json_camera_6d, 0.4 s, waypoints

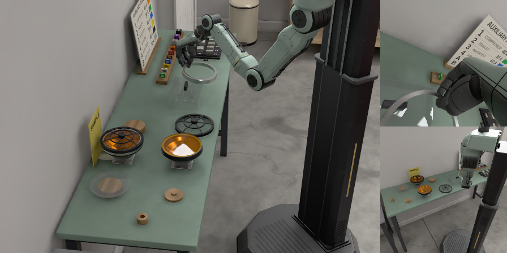R -19 -291 2754, 2 83 56, -85 -29 45, 4, tips 20 43 148, 27 67 149, 5 66 149, -16 61 146. Base. Camera 1404, -1 -84 -55
{"arm": {"position": [-0.019, -0.291, 2.754], "rotation": [-0.532, 0.480, -0.698, -0.847, -0.287, 0.448], "gripper": 0.004, "thumb": [0.020, 0.043, 0.148], "index": [0.027, 0.067, 0.149], "middle": [0.005, 0.066, 0.149], "ring": [-0.016, 0.061, 0.146]}, "base": [0.000, 0.000, 0.000]}

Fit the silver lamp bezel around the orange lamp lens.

{"arm": {"position": [-0.040, -0.216, 2.627], "rotation": [-0.333, 0.529, -0.781, -0.942, -0.159, 0.294], "gripper": 0.000, "thumb": [0.021, 0.059, 0.143], "index": [0.027, 0.059, 0.147], "middle": [0.006, 0.061, 0.147], "ring": [-0.016, 0.062, 0.146]}, "base": [0.000, 0.000, 0.000]}
